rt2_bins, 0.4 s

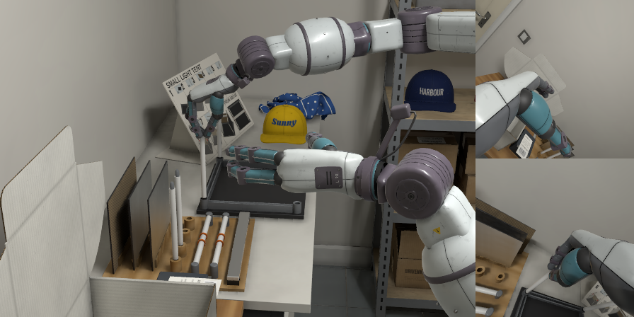R 764 -616 1026, 10 -7 -99, 95 -29 12, 0, tips 21 48 153, 33 66 155, 9 67 154. L 633 107 1260, 38 -92 -9, -92 -39 5, 119, tips 21 13 152, 30 -130 154, 6 -130 154. Base. Camera 723 1174 1685, -3 -92 -38, -100 3 -1

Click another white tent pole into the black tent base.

0 128 128 126 129 128 128 255 128 128 128 128 128 128 128 128 128 128 128 128 128 128 128 0 128 128 128 128 128 128 128 128 128 128 128 128
